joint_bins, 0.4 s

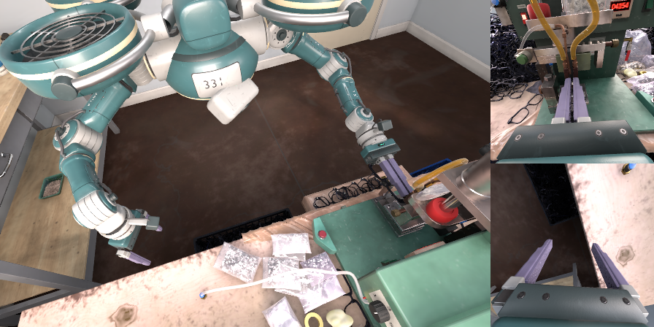R joints 62 51 -62 78 -106 90 -44, 394 -300 53, 2 3 -100, 92 -40 1, 80. L joints 2 53 -14 93 -21 -12 -106, 491 364 114, 98 0 -18, 0 -100 0, 3. Torso joints 497. Camera 656 -42 657, -58 8 -81, 28 95 -11

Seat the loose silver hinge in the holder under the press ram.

128 128 128 128 128 128 128 255 128 128 128 128 128 128 128 49 128
